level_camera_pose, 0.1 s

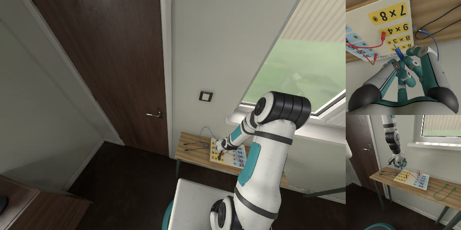R 378 859 438, 11 91 39, -15 -38 91, 13, tips 0 28 100, 23 -8 147, 8 1 142, -8 2 142, -23 -8 147. Base. Camera 1016, 0 74 67, 100 0 0
R594715360511591539485462591013t500500500i500500500m500500500r500500500l500500500 B500500500

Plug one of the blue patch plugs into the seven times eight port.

R596715357514588545499455589000m490498495r510498495
